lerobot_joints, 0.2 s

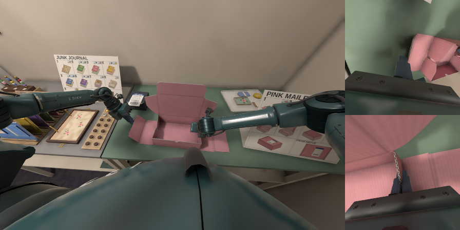R joints 82 21 -123 99 -140 57 102, 482 -79 23, 48 2 -88, 4 -100 0, 3. L joints 72 61 -99 86 -70 56 13, 452 296 53, -1 -43 -90, 0 -90 43, 0. Torso joints 453. Base. Head 9 50. Camera 104 12 576, 64 10 -76, 16 -99 0
{"right_j1.pos": 81.9, "right_j2.pos": 21.4, "right_j3.pos": -123.0, "right_j4.pos": 99.0, "right_j5.pos": -139.8, "right_j6.pos": 57.4, "right_j7.pos": 101.6, "right_grip.pos": 2, "left_j1.pos": 71.5, "left_j2.pos": 61.3, "left_j3.pos": -99.0, "left_j4.pos": 86.1, "left_j5.pos": -70.1, "left_j6.pos": 56.0, "left_j7.pos": 12.9, "left_grip.pos": 0, "t1.pos": 452.6, "forward.pos": 0.0, "left.pos": 0.0, "turn_left.pos": 0.0, "pan.pos": 9.1, "tilt.pos": 49.8}

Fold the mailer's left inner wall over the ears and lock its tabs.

{"right_j1.pos": 80.9, "right_j2.pos": 21.2, "right_j3.pos": -123.4, "right_j4.pos": 98.7, "right_j5.pos": -142.6, "right_j6.pos": 56.6, "right_j7.pos": 102.5, "right_grip.pos": 0, "left_j1.pos": 71.2, "left_j2.pos": 61.5, "left_j3.pos": -99.0, "left_j4.pos": 86.9, "left_j5.pos": -70.1, "left_j6.pos": 55.1, "left_j7.pos": 13.7, "left_grip.pos": 22, "t1.pos": 452.0, "forward.pos": 0.0, "left.pos": 0.2, "turn_left.pos": 0.0, "pan.pos": 9.1, "tilt.pos": 49.8}
